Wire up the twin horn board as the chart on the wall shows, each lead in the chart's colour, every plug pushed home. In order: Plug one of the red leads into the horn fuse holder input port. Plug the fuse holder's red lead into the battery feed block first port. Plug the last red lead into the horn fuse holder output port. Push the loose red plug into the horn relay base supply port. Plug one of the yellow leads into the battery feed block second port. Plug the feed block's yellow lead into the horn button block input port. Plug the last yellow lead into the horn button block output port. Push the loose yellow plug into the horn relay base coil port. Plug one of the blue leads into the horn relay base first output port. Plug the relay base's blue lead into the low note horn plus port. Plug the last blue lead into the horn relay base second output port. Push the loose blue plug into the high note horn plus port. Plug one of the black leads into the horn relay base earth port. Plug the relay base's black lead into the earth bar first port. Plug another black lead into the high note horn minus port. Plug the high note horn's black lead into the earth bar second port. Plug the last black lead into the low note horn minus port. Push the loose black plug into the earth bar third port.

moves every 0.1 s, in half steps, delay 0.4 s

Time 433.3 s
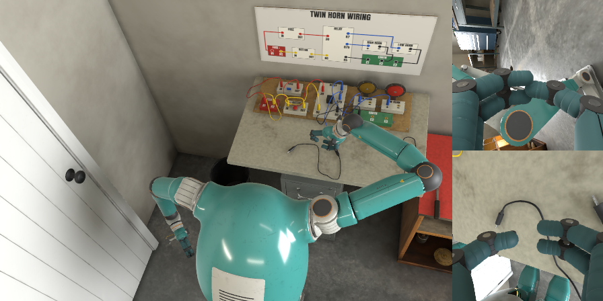C555 R528854488460588526580547462019t500482629i512518631m488517630e599798419 L378973422541537417480593531000t500506629i512497630m488497630e363877465

R452520520478534471500e408474584
R464522517482528477500e422486564
R475520513488520484500
R489514506493510490500
hold
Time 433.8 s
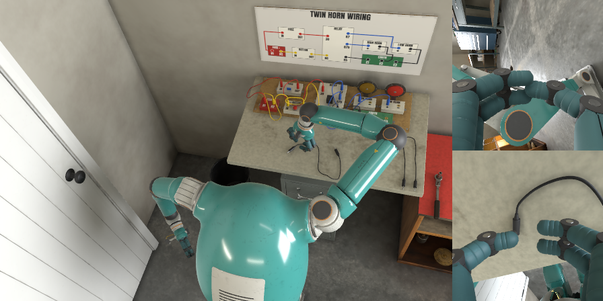C555 R511860493489599507566512426019t500482629i512518631m488517630e576792449 L378973422541537417480593531000t500506629i512497630m488497630e363877465

hold
R500500500502500501500
hold
hold
hold
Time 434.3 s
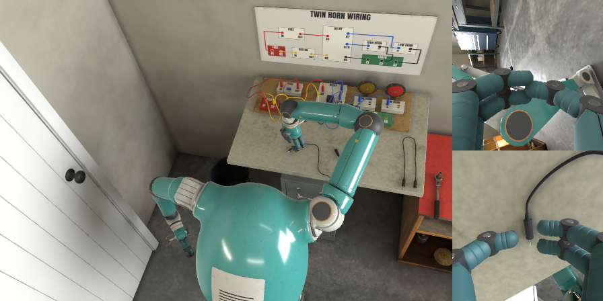C555 R507864495501600499557499418019t500482629i512518631m488517630e568791455 L378973422541537417480593531000t500506629i512497630m488497630e363877465

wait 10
R501520498500494500500
R501540498499490502500
R501542498499492502500
R500530500
R500518500
